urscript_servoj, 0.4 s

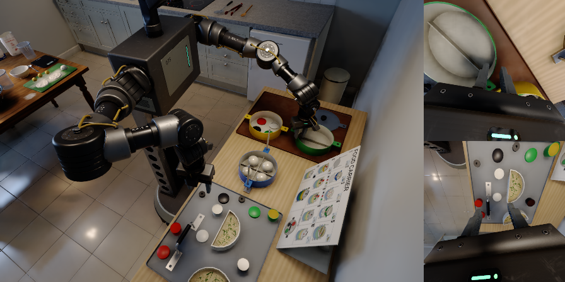R joints 126 60 -126 128 -76 11 -125, 403 -395 292, 0 0 -100, 99 15 0, 56. L joints 83 0 -128 35 -60 25 -104, 665 172 81, 0 0 -100, -85 -52 0, 25. Torso joints 880. Base. Camera 669 -748 1013, -33 58 -75, 91 42 -7
servoj([2.1936, 1.0398, -2.1970, 2.2296, -1.3258, 0.1938, -2.1758]) # right
rq_move(124) # right
servoj([1.4510, -0.0016, -2.2343, 0.6175, -1.0467, 0.4423, -1.8118]) # left
rq_move(198) # left
set_torso([0.880])
set_base([0.000, 0.000, 0.0000])

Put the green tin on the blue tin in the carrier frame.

servoj([2.1942, 1.0397, -2.1967, 2.2315, -1.3259, 0.1937, -2.1740]) # right
servoj([1.3586, -0.0724, -2.3516, 0.4437, -0.9722, 0.5469, -1.8171]) # left
set_base([0.000, 0.000, -0.0004])
